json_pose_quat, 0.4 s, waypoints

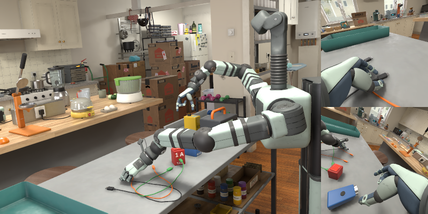R 456 -301 229, -4 36 -93, 100 8 -1, 46, tips 12 -1 105, 13 80 105, 5 36 63, -9 34 55. L 717 70 15, 56 -31 -77, -48 -87 0, 11, tips 13 -23 104, 13 -56 105, 5 -37 62, -8 -34 55. Base. Camera 380 1297 573, 13 -97 -20, -99 -11 -7
{"right": {"position": [0.456, -0.301, 0.229], "rotation": [0.140, -0.669, -0.720, -0.122], "gripper": 0.046, "thumb": [0.012, -0.001, 0.105], "index": [0.013, 0.080, 0.105], "middle": [0.005, 0.036, 0.063], "ring": [-0.009, 0.034, 0.055]}, "left": {"position": [0.717, 0.070, 0.015], "rotation": [0.087, 0.911, -0.235, 0.329], "gripper": 0.011, "thumb": [0.013, -0.023, 0.104], "index": [0.013, -0.056, 0.105], "middle": [0.005, -0.037, 0.062], "ring": [-0.008, -0.034, 0.055]}, "base": [0.000, 0.000, 0.000]}

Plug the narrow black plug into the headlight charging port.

{"right": {"position": [0.455, -0.302, 0.229], "rotation": [0.139, -0.668, -0.720, -0.125], "gripper": 0.047, "index": [0.012, 0.080, 0.105], "middle": [0.005, 0.036, 0.062], "ring": [-0.009, 0.033, 0.055]}, "left": {"position": [0.722, 0.068, 0.005], "rotation": [0.086, 0.910, -0.235, 0.330], "gripper": 0.014, "thumb": [0.012, -0.020, 0.104], "index": [0.012, -0.058, 0.106], "ring": [-0.008, -0.034, 0.056]}}
